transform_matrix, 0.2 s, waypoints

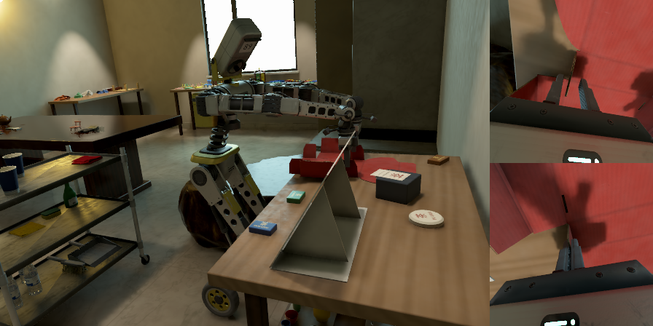R 609 -98 58, 4 0 -100, -3 100 0, 2. L 597 136 59, -1 0 -100, 4 -100 0, 30. Base. Camera 872 -1548 537, -43 85 -30, 90 43 -8
right matrix: -0.999 -0.034 0.035 0.609 -0.034 0.999 0.001 -0.098 -0.035 -0.001 -0.999 0.058; gripper: 0.002
left matrix: 0.999 0.038 -0.005 0.597 0.038 -0.999 0.002 0.136 -0.005 -0.002 -1.000 0.059; gripper: 0.030
base: 0.000 0.000 0.000

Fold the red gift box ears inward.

right matrix: -0.999 -0.034 0.036 0.609 -0.034 0.999 0.001 -0.098 -0.036 0.000 -0.999 0.058; gripper: 0.000
